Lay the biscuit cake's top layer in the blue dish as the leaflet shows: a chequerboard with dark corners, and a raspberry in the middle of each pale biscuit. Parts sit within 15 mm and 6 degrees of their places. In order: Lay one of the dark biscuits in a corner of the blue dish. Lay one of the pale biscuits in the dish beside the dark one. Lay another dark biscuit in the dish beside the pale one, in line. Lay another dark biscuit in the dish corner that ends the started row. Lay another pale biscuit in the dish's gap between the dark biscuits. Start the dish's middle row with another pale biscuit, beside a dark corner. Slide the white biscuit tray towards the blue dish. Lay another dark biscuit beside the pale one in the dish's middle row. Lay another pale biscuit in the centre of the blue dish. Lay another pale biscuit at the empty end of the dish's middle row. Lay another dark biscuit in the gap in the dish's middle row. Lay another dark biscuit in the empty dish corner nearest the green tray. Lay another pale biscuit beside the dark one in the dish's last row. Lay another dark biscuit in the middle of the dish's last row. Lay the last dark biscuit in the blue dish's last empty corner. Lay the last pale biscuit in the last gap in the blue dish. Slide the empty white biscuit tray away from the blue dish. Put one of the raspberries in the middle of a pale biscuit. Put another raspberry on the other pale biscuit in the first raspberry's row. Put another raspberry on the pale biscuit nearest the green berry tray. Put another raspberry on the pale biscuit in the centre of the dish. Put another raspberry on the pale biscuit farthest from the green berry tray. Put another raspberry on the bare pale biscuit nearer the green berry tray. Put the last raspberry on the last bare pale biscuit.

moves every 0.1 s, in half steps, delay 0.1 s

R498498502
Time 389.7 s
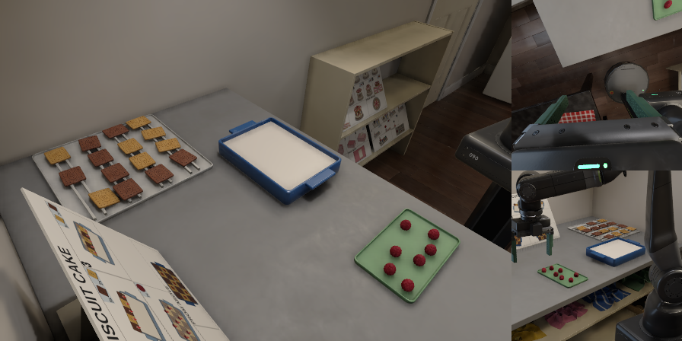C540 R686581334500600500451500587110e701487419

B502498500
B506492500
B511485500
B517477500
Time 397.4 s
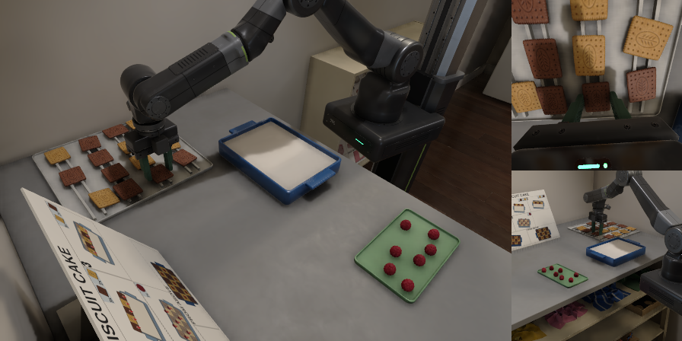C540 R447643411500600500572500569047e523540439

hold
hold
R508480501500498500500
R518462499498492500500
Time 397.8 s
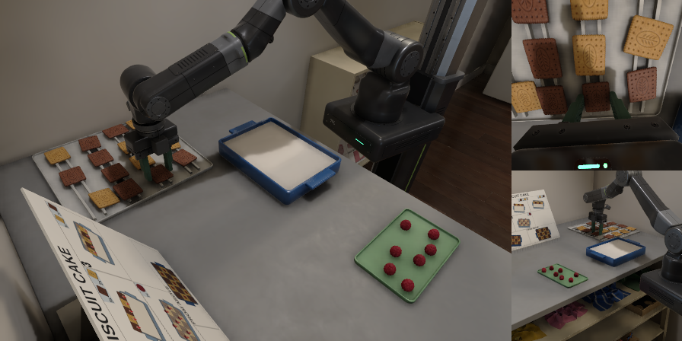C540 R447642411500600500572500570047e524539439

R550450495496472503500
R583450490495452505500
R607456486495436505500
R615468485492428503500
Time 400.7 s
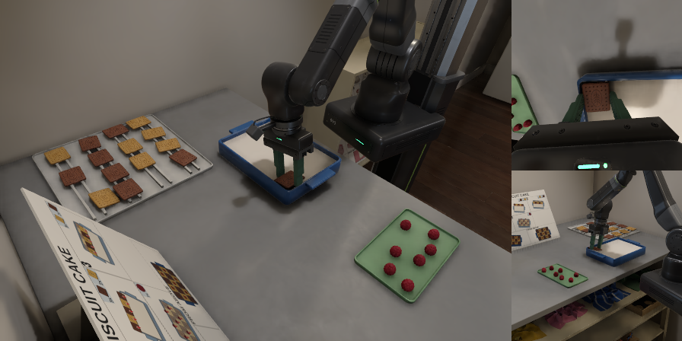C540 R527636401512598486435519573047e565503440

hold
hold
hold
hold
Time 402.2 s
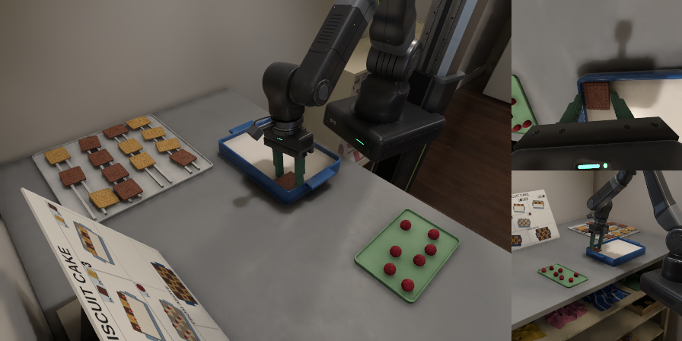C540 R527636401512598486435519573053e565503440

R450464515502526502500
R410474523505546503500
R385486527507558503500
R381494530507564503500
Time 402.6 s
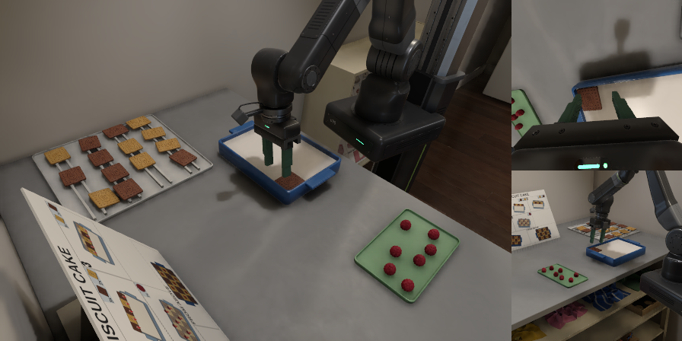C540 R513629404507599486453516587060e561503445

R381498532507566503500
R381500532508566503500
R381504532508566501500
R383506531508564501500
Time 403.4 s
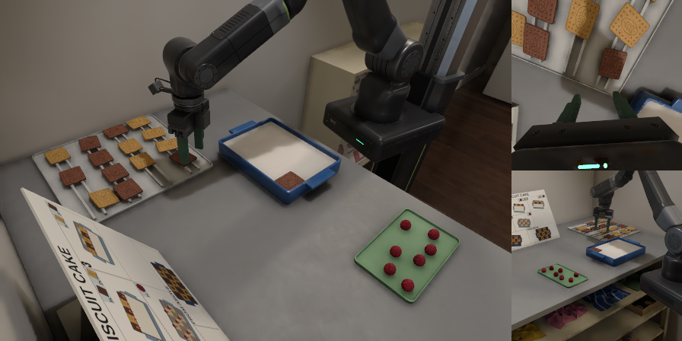C540 R461631417499600496545504589060e533523445

R391516528504550497500
R397518527504542497500
R422516522502526500500
R453514513500512500500
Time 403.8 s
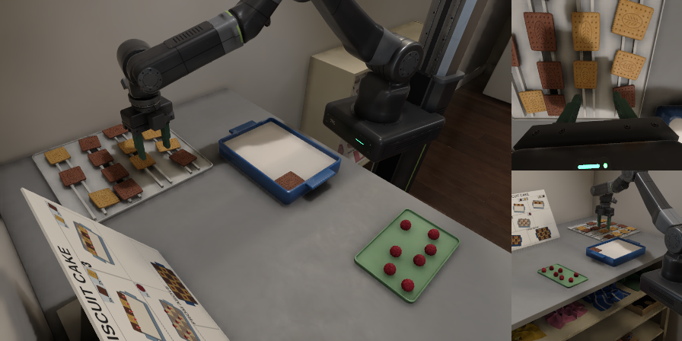C540 R438635423500600500573500568060e519541446

R481504505
R496500501500500502500
hold
hold
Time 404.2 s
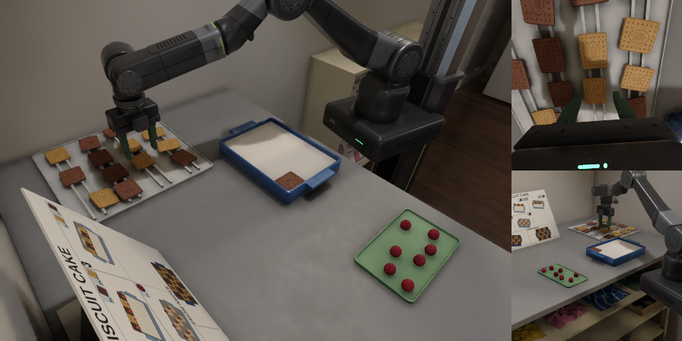C540 R434637424500600500575500566060e517544446

R502498500500500500500
hold
R500508500500502500500
R496522501500504500500
R496530501500506500500
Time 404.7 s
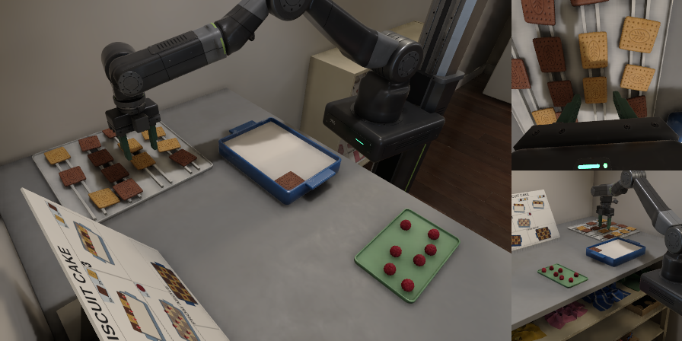C540 R434638423500600500576500566060e516545446

R498524500
R502516500
R502506500
R502502502
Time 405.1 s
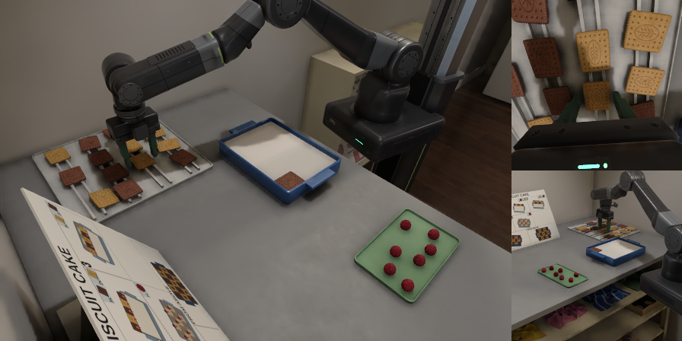C540 R433643423500600500577500564060e515548445

R502500502500500502485
hold
R502498500500500500500
hold
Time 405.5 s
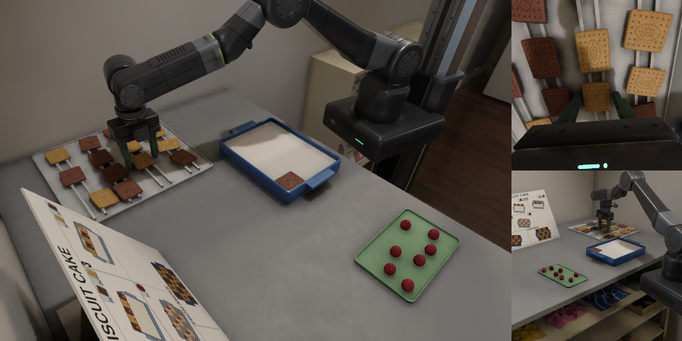C540 R433643423500600500577500564054e516547445

hold
hold
R508480499500496500497
R522462497500490500500
R557450492498470502500
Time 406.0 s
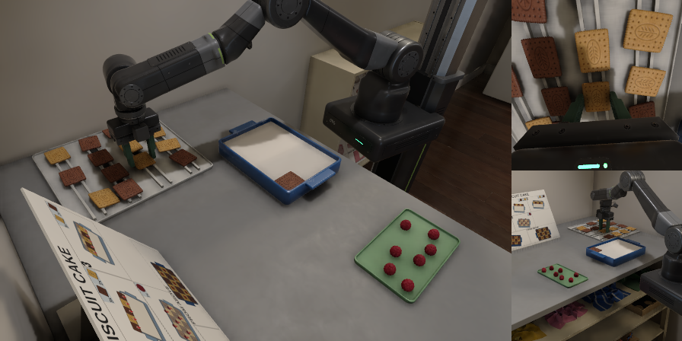C540 R434641423500600500576500565047e517544445

R593450486496448503500
R615456483496432503500
R625470482496426501500
R627482481496424501500
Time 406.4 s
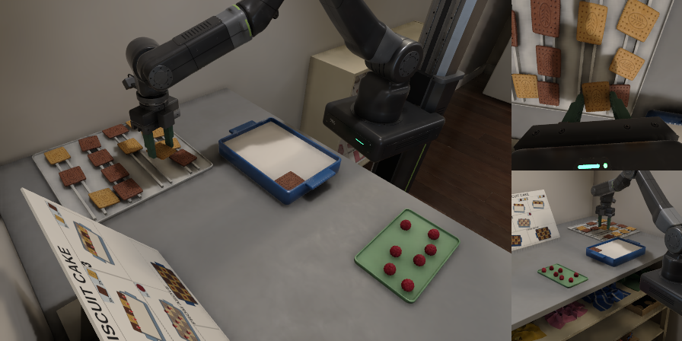C540 R450632421498600498550503587047e528528446

R627486481496424501500
R629490481496424499500
R629492481496424499500
R629498481498428498500
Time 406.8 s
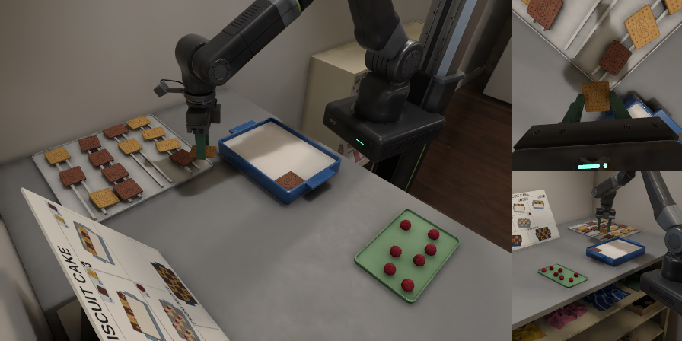C540 R481629416501600494488506599047e548509447

R629502481497432496500
R625506484497438496500
R617510485497448496500
R587512489498466498500
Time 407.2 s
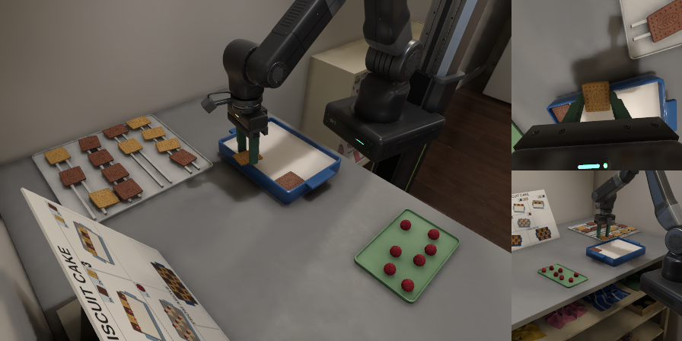C540 R505630413504600493447508585047e558504446

R554510494498484498500
R526504498500494498500
hold
hold
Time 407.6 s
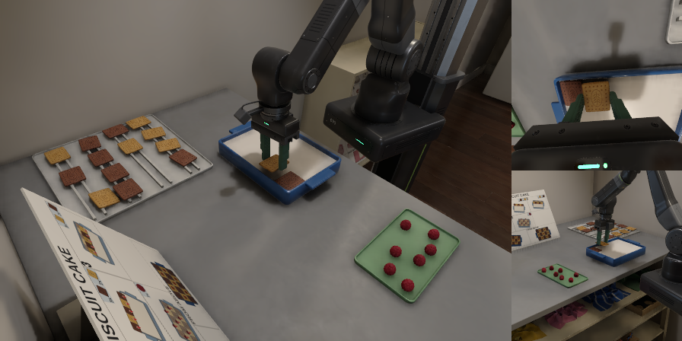C540 R518632411507600493434509574047e564501445

hold
R502512500
R504522497
R502522498
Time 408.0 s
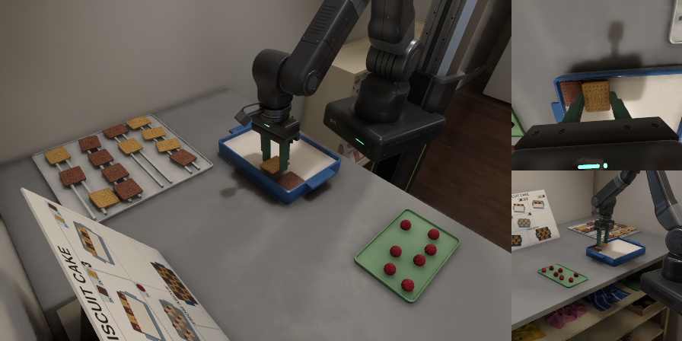C540 R518635410507600493434509574047e563503443

R502516500
R500510502
hold
hold
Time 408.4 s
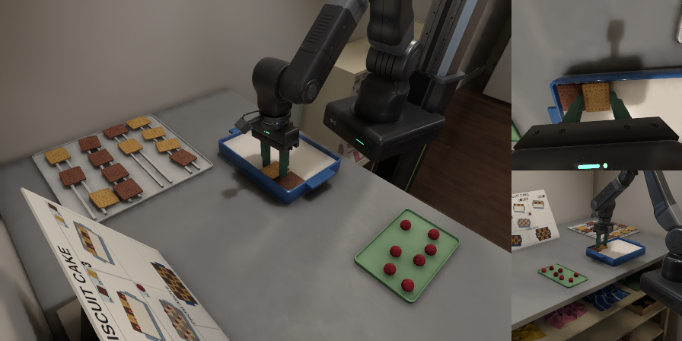C540 R518637410507600493434509574047e562504442

R502498502
R502498502500502500506
hold
hold
hold
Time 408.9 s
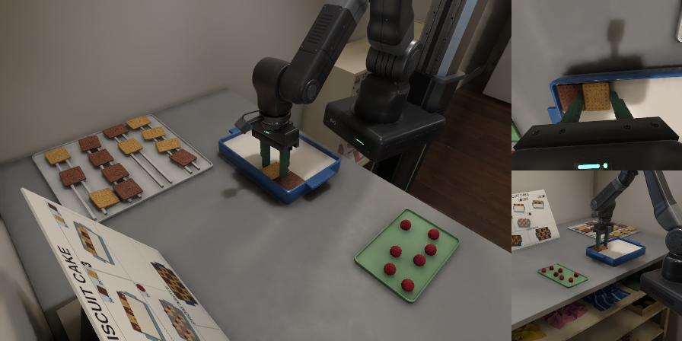C540 R518637410507600493434509575053e562504442

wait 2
R498480502
R491464505500506500507
R458462514500530502500
R423472525503556504500
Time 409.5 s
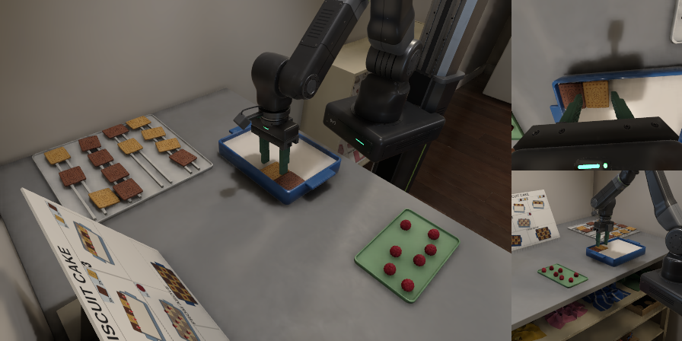C540 R517633410507600493436509576053e563502444

R401484531505572503500
R396494533504578501500
R396502533504578501500
R396506535506578501500
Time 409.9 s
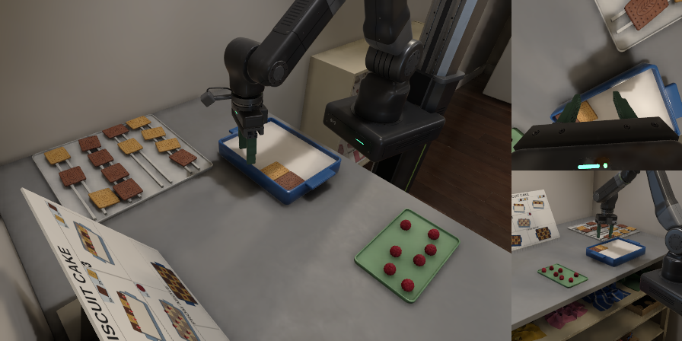C540 R495630417502600494486506599060e552506448

R396510533506578501500
R394514534506574501500
R396520533504568499500
R404522532504558499500
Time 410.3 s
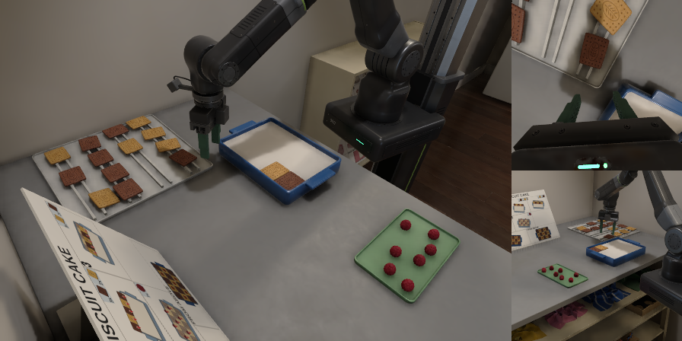C540 R475632423500600498535502594060e542513448

R431520524502538500500
R458514514500518500500
R483506507500506502500
R496502503500502502500
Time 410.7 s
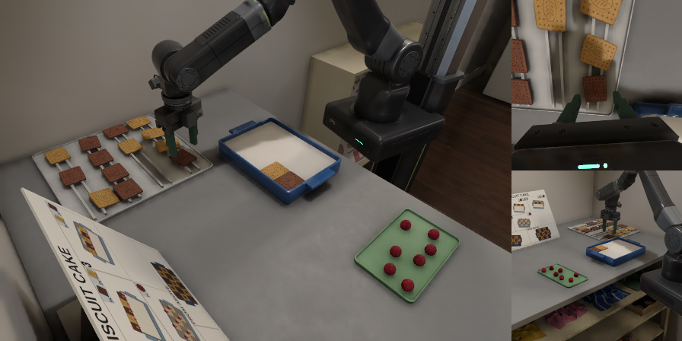C540 R458637428501600500562500578060e531523449

hold
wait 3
R502498500
R502498498
hold
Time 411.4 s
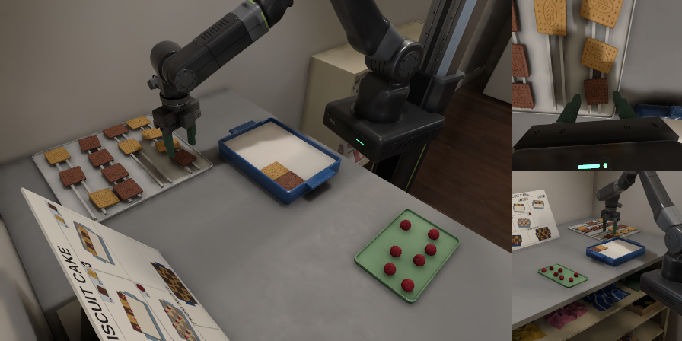C540 R458637428500600500562500578060e531523449

hold
hold
R504514501
R504528499
R504528499
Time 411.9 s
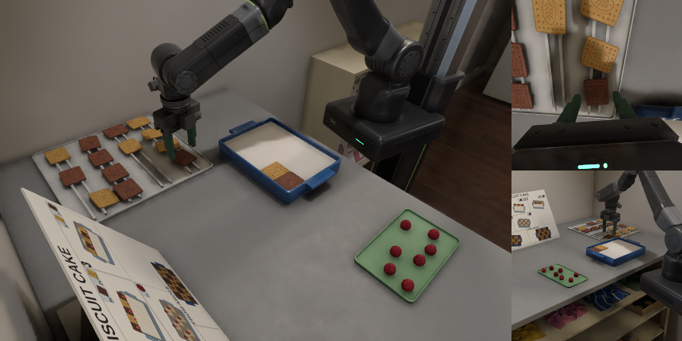C540 R459640428500600500562500578060e530525448

R502518500
R502510502
R502506500
hold
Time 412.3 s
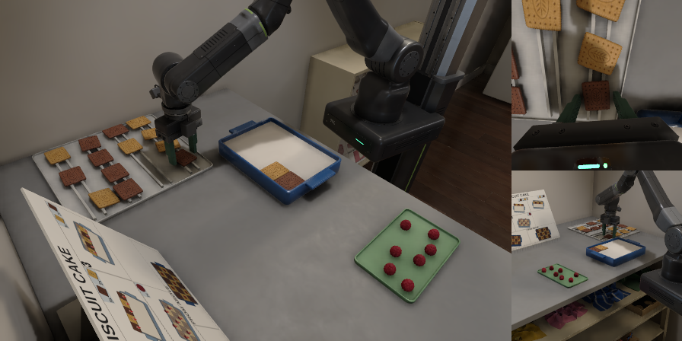C540 R459643428500600500562500578060e529526447

hold
R500498502500500500485
hold
hold
hold
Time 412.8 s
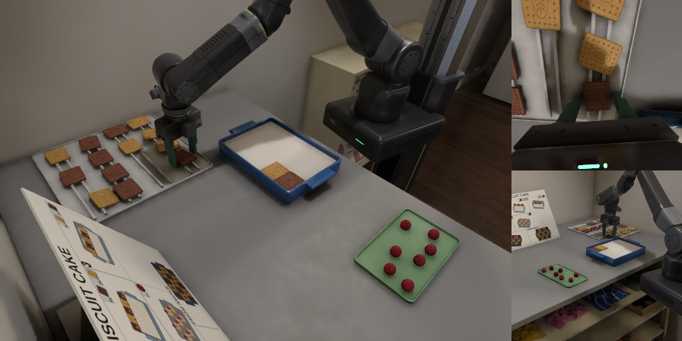C540 R459643428500600500562500578060e529526447

hold
hold
R502498500
R502498500500500500497
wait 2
R506478501500496502500
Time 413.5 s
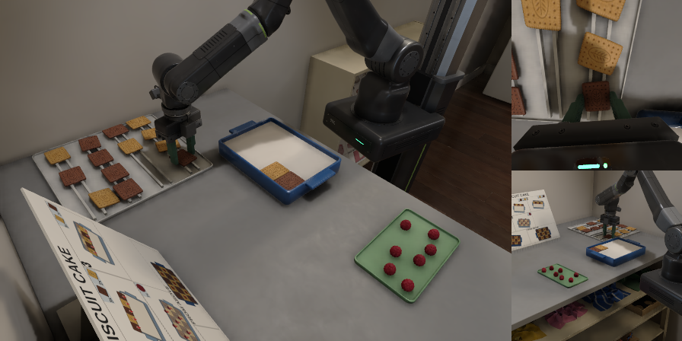C540 R459643428500600500562500578047e529526447

R518458499500488502500
R549446493498462500500
R581448486496432501500
R599458483494416501500
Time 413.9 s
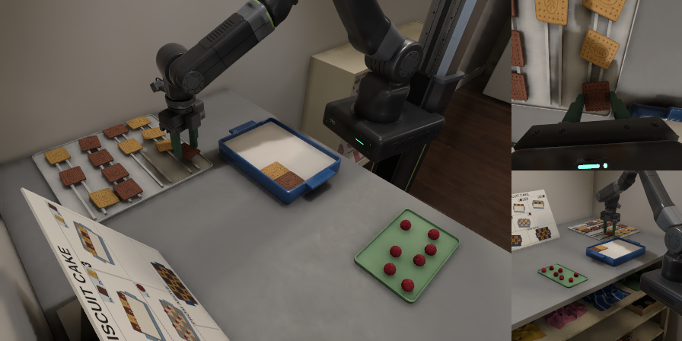C540 R466635427500600499546501589047e538516449

R603474485494410501500
R605488485496408501500
R607494484496410499500
R611500484495412497500
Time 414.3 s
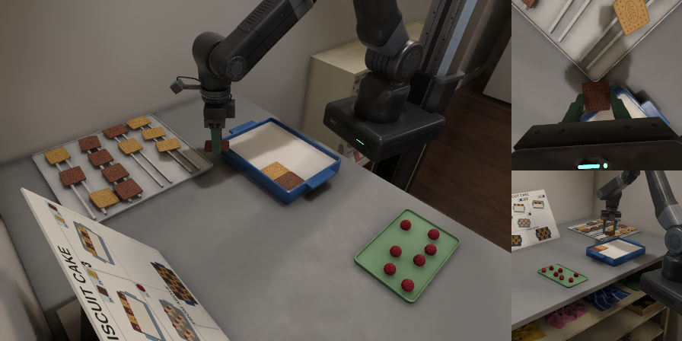C540 R488630423501600495480505598047e551506450

R609506484495420497500
R587508487498444498500
R558508494498470498500
R528506498500488498500
